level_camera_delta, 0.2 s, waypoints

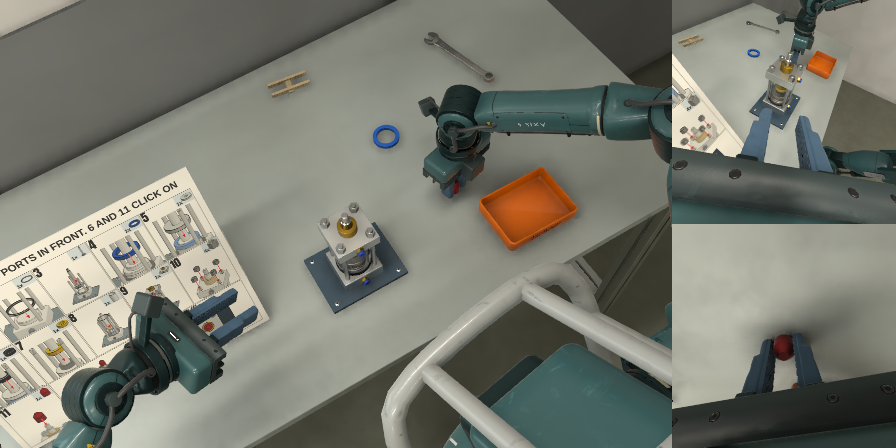R 94 1005 607, 0 100 0, 73 0 69, 21. L -216 795 314, 59 47 66, 74 0 -67, 28. Base. Camera 1019, -10 88 47, 99 11 0

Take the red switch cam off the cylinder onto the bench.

R500500500500500500514 L500500500 B500500500
